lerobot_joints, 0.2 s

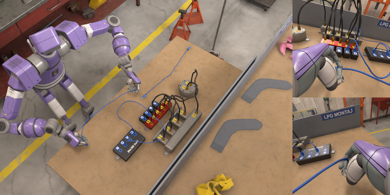R joints 35 54 -21 122 37 -49 82, 515 -187 91, 27 65 -71, 92 -38 0, 0, tips 14 53 94, 20 44 106, 7 46 63, -10 44 56. L joints 47 76 -43 117 46 -26 87, 501 238 84, 22 -66 -72, -95 -31 1, 0, tips 15 -40 103, 19 -54 108, 7 -45 63, -10 -43 56. Torso joints 444. Base. Camera 1276 -486 1639, -36 41 -84, 77 64 -3
{"right_j1.pos": 35.3, "right_j2.pos": 54.5, "right_j3.pos": -21.1, "right_j4.pos": 121.7, "right_j5.pos": 36.9, "right_j6.pos": -49.3, "right_j7.pos": 81.5, "right_grip.pos": 0, "right_thumb_x.pos": 14.1, "right_thumb_y.pos": 52.5, "right_thumb_z.pos": 94.3, "right_index_x.pos": 20.3, "right_index_y.pos": 44.2, "right_index_z.pos": 106.1, "right_middle_x.pos": 6.5, "right_middle_y.pos": 46.4, "right_middle_z.pos": 63.1, "right_ring_x.pos": -10.0, "right_ring_y.pos": 43.6, "right_ring_z.pos": 55.9, "left_j1.pos": 47.3, "left_j2.pos": 76.5, "left_j3.pos": -43.4, "left_j4.pos": 117.3, "left_j5.pos": 46.1, "left_j6.pos": -26.1, "left_j7.pos": 86.8, "left_grip.pos": 0, "left_thumb_x.pos": 15.0, "left_thumb_y.pos": -40.5, "left_thumb_z.pos": 103.2, "left_index_x.pos": 19.3, "left_index_y.pos": -54.0, "left_index_z.pos": 107.7, "left_middle_x.pos": 6.7, "left_middle_y.pos": -45.2, "left_middle_z.pos": 62.8, "left_ring_x.pos": -10.0, "left_ring_y.pos": -43.0, "left_ring_z.pos": 55.8, "t1.pos": 443.6, "forward.pos": 0.0, "left.pos": 0.0, "turn_left.pos": 0.0}

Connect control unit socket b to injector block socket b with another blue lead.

{"right_j1.pos": 34.1, "right_j2.pos": 57.7, "right_j3.pos": -21.4, "right_j4.pos": 123.1, "right_j5.pos": 34.7, "right_j6.pos": -54.9, "right_j7.pos": 81.5, "right_grip.pos": 0, "right_thumb_x.pos": 20.3, "right_thumb_y.pos": 58.8, "right_thumb_z.pos": 96.4, "right_index_x.pos": 23.9, "right_index_y.pos": 31.1, "right_index_z.pos": 92.3, "right_middle_x.pos": 6.4, "right_middle_y.pos": 45.4, "right_middle_z.pos": 62.9, "right_ring_x.pos": -10.0, "right_ring_y.pos": 43.5, "right_ring_z.pos": 55.9, "left_j1.pos": 47.0, "left_j2.pos": 75.5, "left_j3.pos": -43.6, "left_j4.pos": 120.5, "left_j5.pos": 40.1, "left_j6.pos": -35.6, "left_j7.pos": 87.6, "left_grip.pos": 0, "left_thumb_x.pos": 20.5, "left_thumb_y.pos": -58.2, "left_thumb_z.pos": 91.0, "left_index_x.pos": 23.2, "left_index_y.pos": -34.4, "left_index_z.pos": 93.0, "left_middle_x.pos": 6.8, "left_middle_y.pos": -44.3, "left_middle_z.pos": 63.3, "left_ring_x.pos": -10.0, "left_ring_y.pos": -43.0, "left_ring_z.pos": 55.7, "t1.pos": 443.6, "forward.pos": 0.0, "left.pos": 0.0, "turn_left.pos": 0.0}
